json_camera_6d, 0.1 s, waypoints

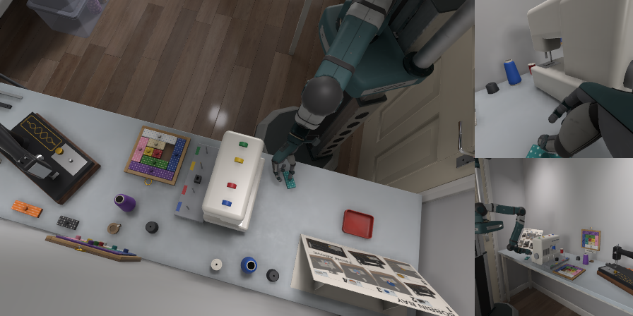R 184 74 1134, 17 90 39, -96 24 -14, 13, tips 15 27 124, 15 67 126, 6 44 74. Base. Camera 1141, 5 -33 -94
{"arm": {"position": [0.184, 0.074, 1.134], "rotation": [0.218, 0.355, -0.909, -0.961, 0.241, -0.137], "gripper": 0.013, "thumb": [0.015, 0.027, 0.124], "index": [0.015, 0.067, 0.126], "middle": [0.006, 0.044, 0.074]}, "base": [0.000, 0.000, 0.000]}

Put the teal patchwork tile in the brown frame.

{"arm": {"position": [0.199, 0.071, 1.140], "rotation": [0.218, 0.357, -0.909, -0.961, 0.240, -0.136], "gripper": 0.014, "thumb": [0.015, 0.027, 0.124], "index": [0.015, 0.066, 0.126], "middle": [0.006, 0.044, 0.073]}, "base": [0.000, 0.000, 0.000]}
